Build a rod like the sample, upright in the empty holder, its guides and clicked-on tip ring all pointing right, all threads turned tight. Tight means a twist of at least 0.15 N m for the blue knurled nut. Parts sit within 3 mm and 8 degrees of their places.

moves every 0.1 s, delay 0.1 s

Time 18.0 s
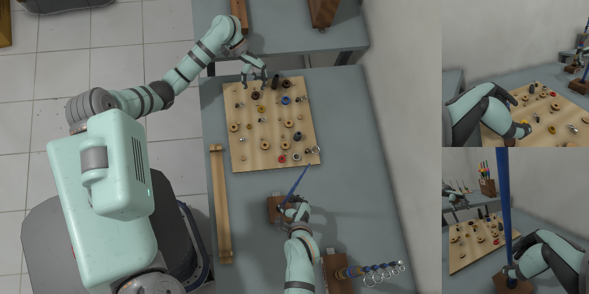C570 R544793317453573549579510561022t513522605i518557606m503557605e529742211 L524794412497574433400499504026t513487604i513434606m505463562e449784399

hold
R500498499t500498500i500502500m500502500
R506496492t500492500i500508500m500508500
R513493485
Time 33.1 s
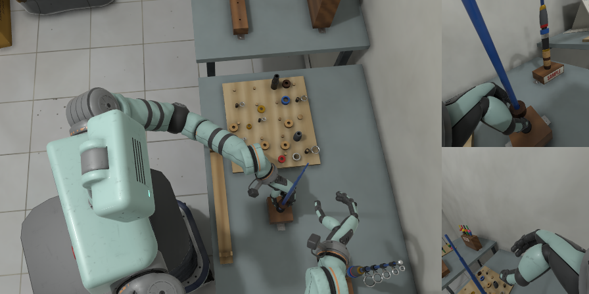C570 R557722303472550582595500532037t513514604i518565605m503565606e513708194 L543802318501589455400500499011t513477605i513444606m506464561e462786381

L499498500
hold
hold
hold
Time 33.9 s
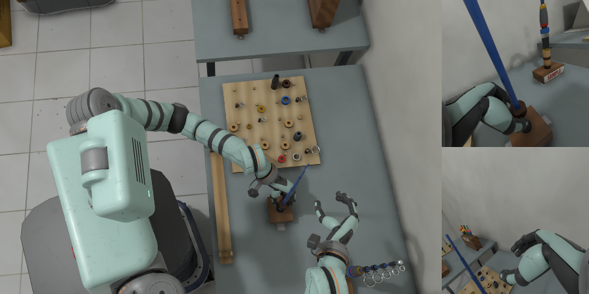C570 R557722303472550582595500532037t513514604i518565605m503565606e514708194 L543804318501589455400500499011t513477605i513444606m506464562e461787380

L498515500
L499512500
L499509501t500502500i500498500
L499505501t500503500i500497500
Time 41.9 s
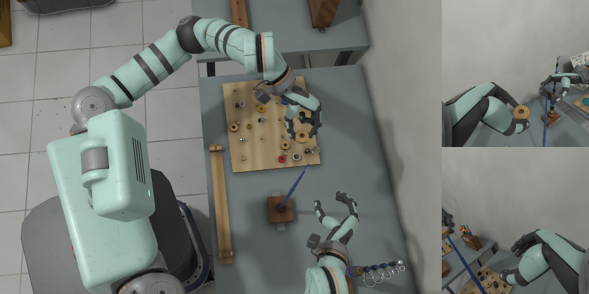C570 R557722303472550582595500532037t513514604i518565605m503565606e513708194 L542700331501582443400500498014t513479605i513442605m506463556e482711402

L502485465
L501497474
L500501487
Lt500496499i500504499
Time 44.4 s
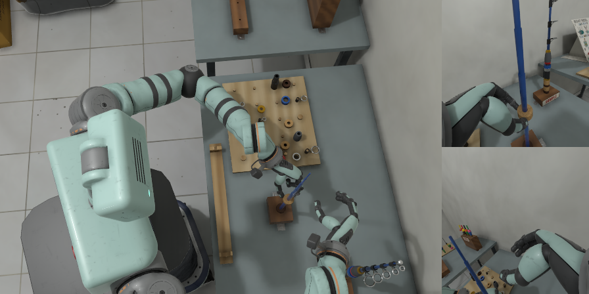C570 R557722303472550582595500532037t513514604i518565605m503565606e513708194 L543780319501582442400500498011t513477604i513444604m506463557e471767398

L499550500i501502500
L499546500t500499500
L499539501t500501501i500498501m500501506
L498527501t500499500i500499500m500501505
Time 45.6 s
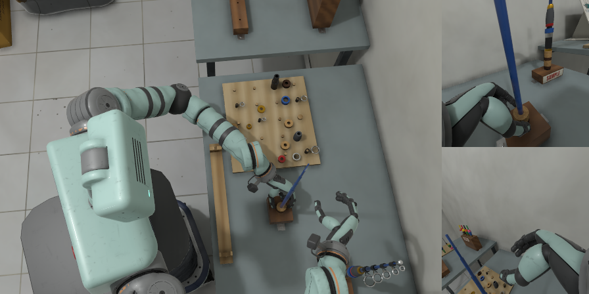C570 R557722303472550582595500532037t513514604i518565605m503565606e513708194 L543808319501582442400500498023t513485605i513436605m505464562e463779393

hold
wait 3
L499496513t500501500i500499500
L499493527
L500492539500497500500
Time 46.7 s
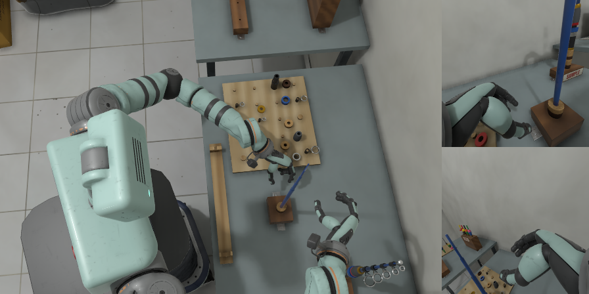C570 R557722303472550582595500532037t513514604i518565605m503565606e513708194 L543805342510582443401500484025t513487605i513435605m505464563e453775406

L500496544500481500500
L500495544500481500500
L501496544500481500500
L501496544500481500500
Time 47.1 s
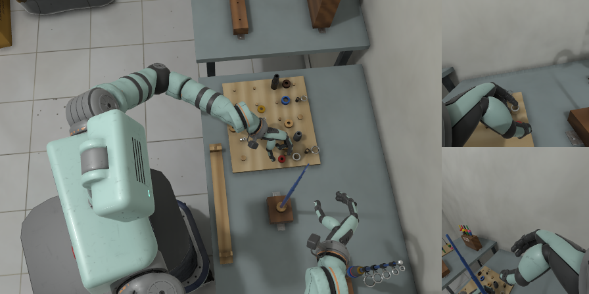C570 R557722303472550582595500532037t513514604i518565605m503565606e513708194 L544804360523582447409500459025t513487605i513435605m505464563e447776409

L500496543501482500500
L500495545501484500500
L501496548500486500500
L505503548500492500500
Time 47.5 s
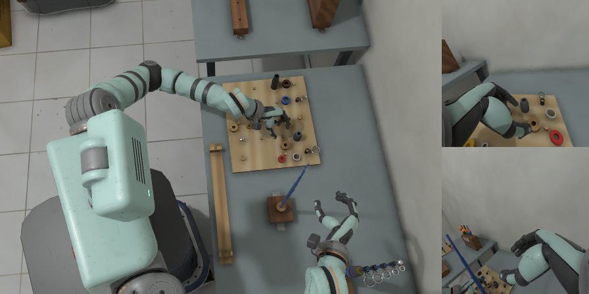C570 R557722303472550582595500532037t513514604i518565605m503565606e513708194 L545802380536582455423500437025t513487605i513435605m505464563e441777412

L508510543e499488510
L508516525
L507518506
L504512498
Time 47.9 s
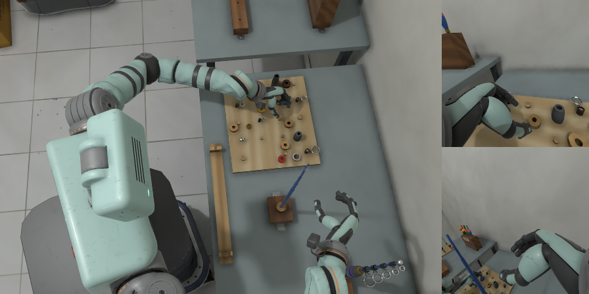C570 R557722303472550582595500532037t513514604i518565605m503565606e513708194 L548808397539582458427499431025t513487605i513435605m505464563e440774414

hold
hold
hold
L502504497
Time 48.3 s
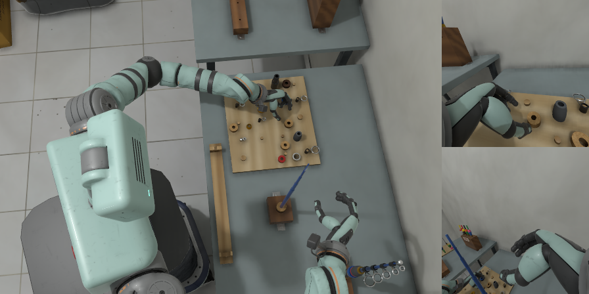C570 R557722303472550582595500532037t513514604i518565605m503565606e513708194 L549810397539582458427500431025t513487605i513435605m505464563e441775413

L505510493
L506513492
L506514492t500497500i500503500
L505512492t500495499i500504499m500500499
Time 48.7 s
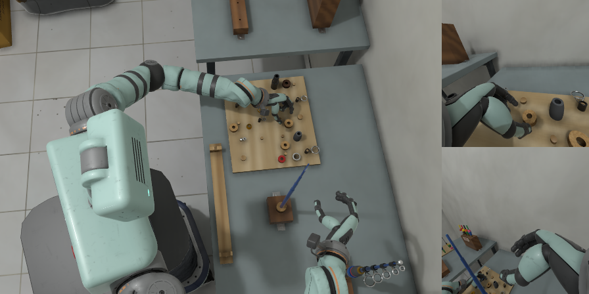C570 R557722303472550582595500532037t513514604i518565605m503565606e513708194 L551815394539582458427500431025t513487605i513435605m505464563e444778410

L504510493t500497500i500502500m500499500
L502505496t500496500i500503500m500500499
Lt500495500i500505500m500500498
Lt500501500i500501500m500500501
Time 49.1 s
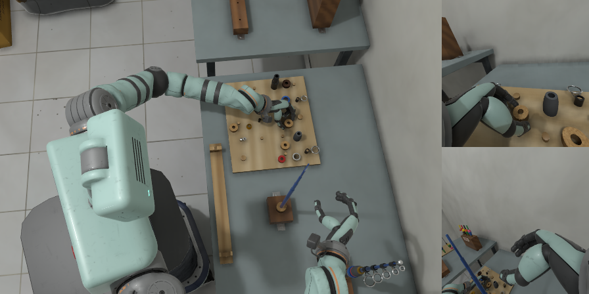C570 R557722303472550582595500532037t513514604i518565605m503565606e513708194 L553819392539582458427500431019t513483605i513438605m505463562e445779407

Lt500498500i500502500m500500501
hold
Lt500495499i500505499m500500499
Lt500494499i500505499m500500497
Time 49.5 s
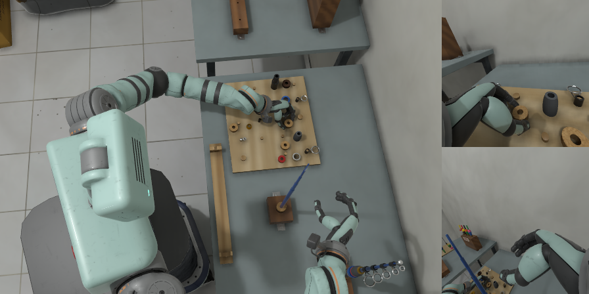C570 R557722303472550582595500532037t513514604i518565605m503565606e513708194 L553819392539582458427500431016t513481605i513440605m505464562e445779407

Lt500496499
Li500503500m500500497
hold
Lm500500498
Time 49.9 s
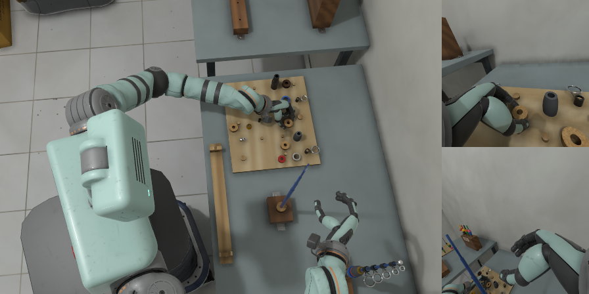C570 R557722303472550582595500532037t513514604i518565605m503565606e513708194 L553819392539582458427500431014t513479604i513441605m505464559e445779407

Li501504499
hold
L499495500
L499491500t500496499
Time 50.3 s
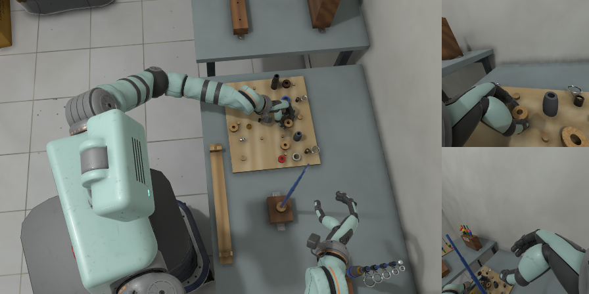C570 R557722303472550582595500532037t513514604i518565605m503565606e513708194 L553819392539582458427500431014t513479604i513442605m505464558e445779408

L499483500
L499475499m500499499
L498464495500502499500i500504499
L497455492500505500500e505481514
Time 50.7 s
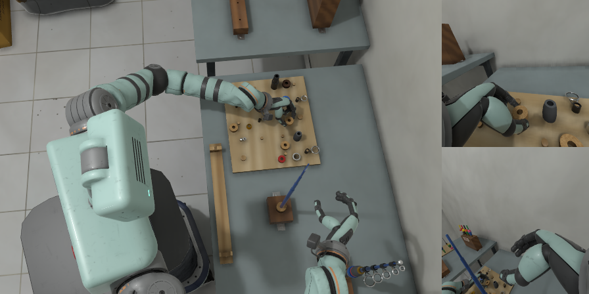C570 R557722303472550582595500532037t513514604i518565605m503565606e513708194 L553811391539582458427500432014t513479604i513442605m505463557e445776410

L497449490500508500500t500495499i500505499e508475517
L498447489500511500500m500500499
L498446489500513500500
L497445489500513500500
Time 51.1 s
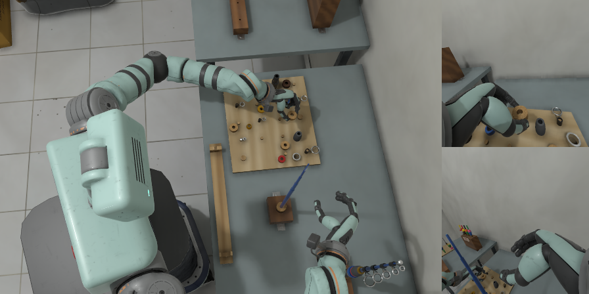C570 R557722303472550582595500532037t513514604i518565605m503565606e513708194 L552789387534582454419501442014t513479604i513442605m505463556e448765417

L497445489499513500500
L497445489499513500500
L497446488500513500500
L497447486500513500500
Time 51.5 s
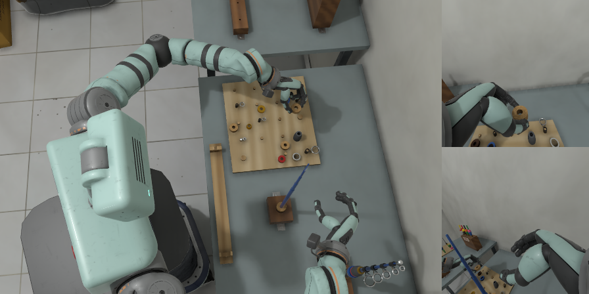C570 R557722303472550582595500532037t513514604i518565605m503565606e513708194 L551765382524582448409501459014t513479604i513442605m505463556e454751422

L496447483499513500500
L496448480499513500500
L495450478500513500500
L495451475500513500500
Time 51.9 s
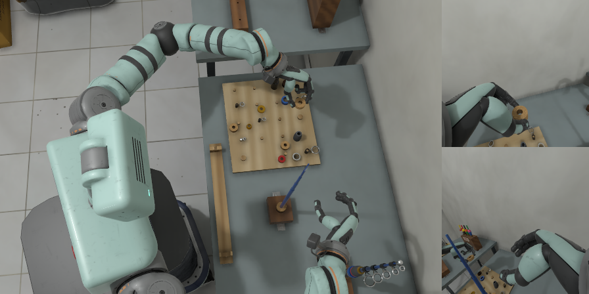C570 R557722303472550582595500532037t513514604i518565605m503565606e513708194 L550743373513582444403500477014t513479604i513442605m505463556e461738421

L494453472500513500500
L494455469499512500500
L493457466499508500500
L492459464500505500500e520475483
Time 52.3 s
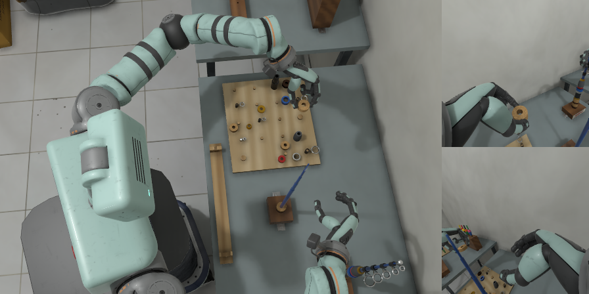C570 R557722303472550582595500532037t513514604i518565605m503565606e513708194 L547723360503582443400500496014t513479604i513442605m505463556e469726416

L491461462
L491463461
L491464460
L491467458
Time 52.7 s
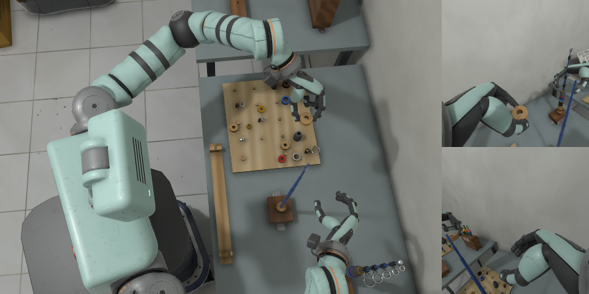C570 R557722303472550582595500532037t513514604i518565605m503565606e513708194 L545707343501582443400500498014t513479604i513442605m505463556e477713408

L493473456
L495481455
L497491462
L499499473
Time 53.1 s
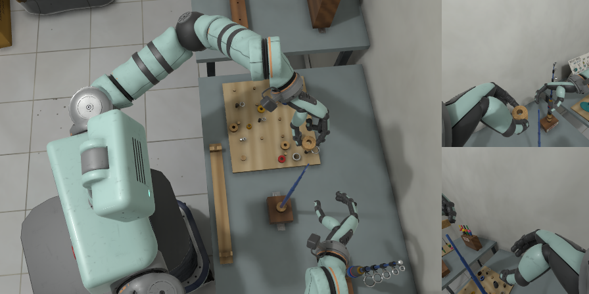C570 R557722303472550582595500532037t513514604i518565605m503565606e513708194 L543697324501582443400500499014t513479604i513442605m505463556e483703397

L499501488
L498499498
hold
hold
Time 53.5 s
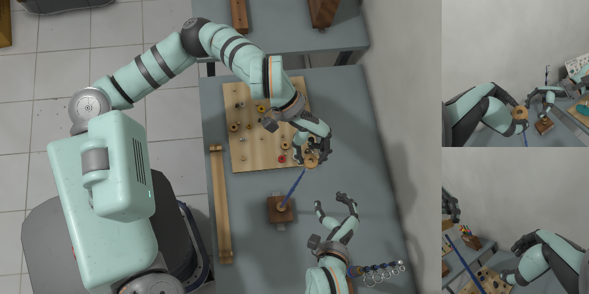C570 R557722303472550582595500532037t513514604i518565605m503565606e514708194 L543698318501582443400500498014t513479604i513442605m505463556e484703395

hold
L499499500
L499505500
L499514500e503516502
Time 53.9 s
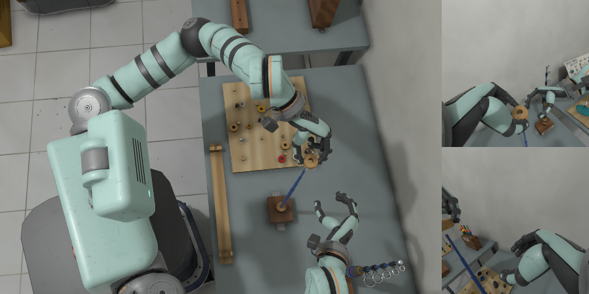C570 R557722303472550582595500532037t513514604i518565605m503565606e513708194 L543699318501582443400500498014t513479604i513442605m505463556e484704395

L498527501
L499539501
L499547501
L498549500
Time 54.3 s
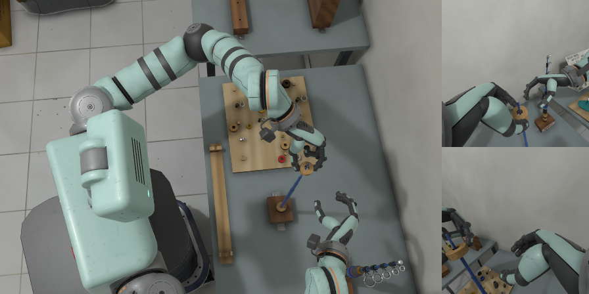C570 R557722303472550582595500532037t513514604i518565605m503565606e513708194 L543712318501582443400500498014t513479604i513442605m505463556e484712398

L498550500
L498549500
L498550501e496540503
L499550501
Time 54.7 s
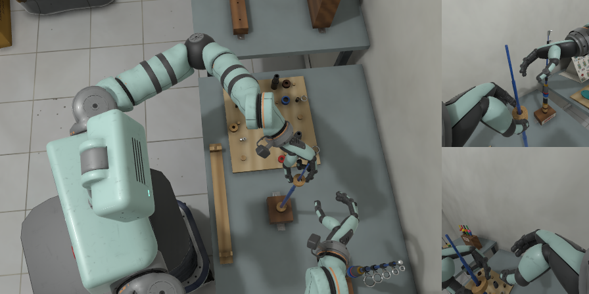C570 R557722303472550582595500532037t513514604i518565605m503565606e513708194 L543738318501582443400500498014t513479604i513442605m505463556e483732402

L499550501
L499549500
L498549500
L498550500
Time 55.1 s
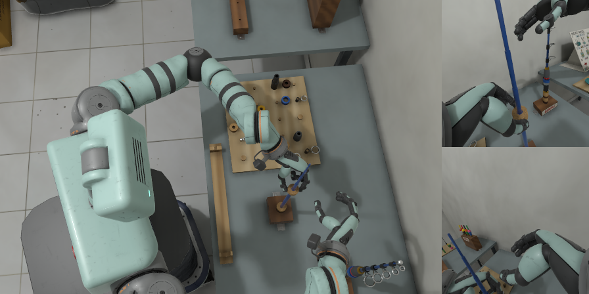C570 R557722303472550582595500532037t513514604i518565605m503565606e513708194 L543761318501582443400500499014t513479604i513442605m505463556e479748402

L499550501
L499549501
L499550501
L499550501
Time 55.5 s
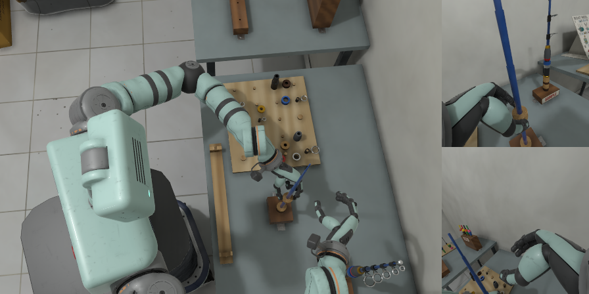C570 R557722303472550582595500532037t513514604i518565605m503565606e513708194 L543783318501582443400500499014t513479604i513442605m505463556e473762400

L498547500
L498541500
L499531500
L499519501
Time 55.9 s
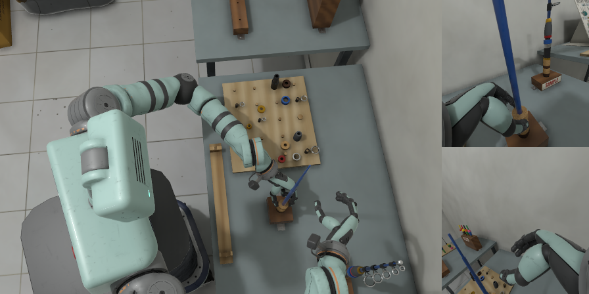C570 R557722303472550582595500532037t513514604i518565605m503565606e513708194 L543802318501582443400500499014t513479604i513442605m505463556e467772396

L499510501t500498500i500502500
Lt500499500i500500501
Lt500501500i500499500
Lt500502500i500498500
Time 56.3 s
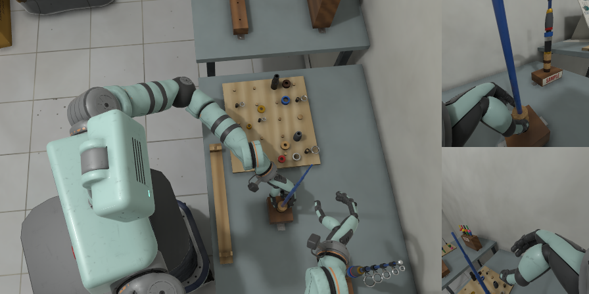C570 R557722303472550582595500532037t513514604i518565605m503565606e513708194 L543805318501582443400500499015t513480604i513441606m505463556e467773396

Lt500503500i500498499
Lt500503500i500497500
Lt500504500i500497500m500500502
Li500497500m500501503
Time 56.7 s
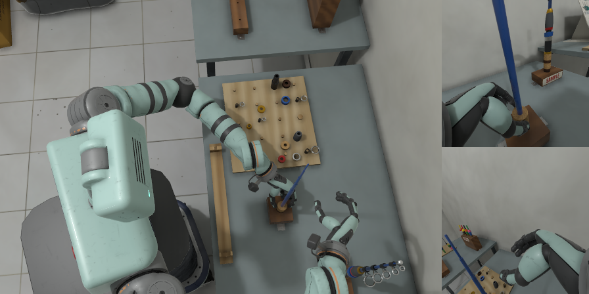C570 R557722303472550582595500532037t513514604i518565605m503565606e513708194 L543805318501582443400500498020t513483604i513438605m505463556e467773396

Lt500503500m500501504
Lm500500504
Li500499500m500500503
Lm500500503
